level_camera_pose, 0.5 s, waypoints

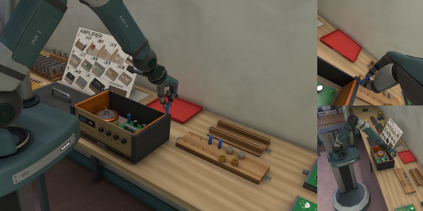R 60 554 1036, 6 100 2, 73 -6 68, 1, tips 15 35 124, 16 58 126, 7 45 67. Base. Camera 722, 2 48 88, 100 -5 0
R515638509506600502573494568001t500500500i500500500m500500500 B500500500

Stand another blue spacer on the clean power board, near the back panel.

R503647510506600502569494572000t501505499i501494498 B500500499
